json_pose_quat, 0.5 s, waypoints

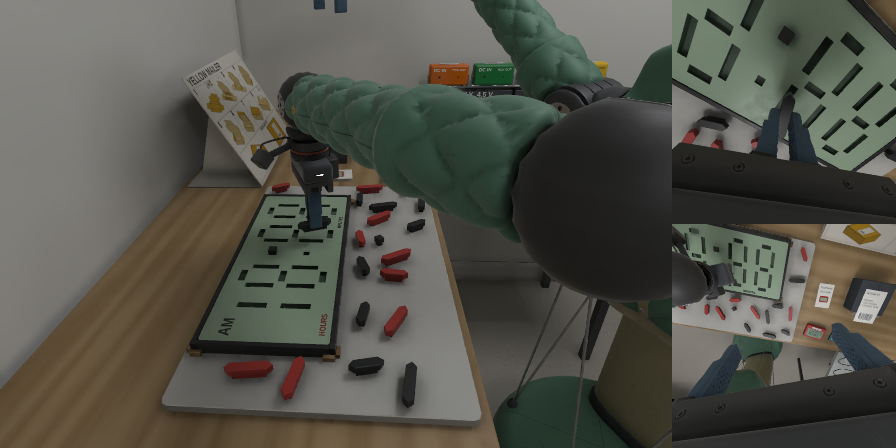R 555 -419 408, 0 0 -100, 0 -100 0, 110. L 653 -250 74, -1 0 -100, -5 -100 0, 13. Camera 832 403 450, -28 -82 -50, -94 33 -3
{"right": {"position": [0.555, -0.419, 0.408], "rotation": [0.001, -1.000, 0.000, 0.001], "gripper": 0.110}, "left": {"position": [0.653, -0.250, 0.074], "rotation": [0.001, -1.000, 0.024, 0.004], "gripper": 0.013}}

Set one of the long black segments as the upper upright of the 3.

{"left": {"position": [0.700, -0.322, 0.066], "rotation": [0.001, -0.980, 0.200, 0.001], "gripper": 0.000}}
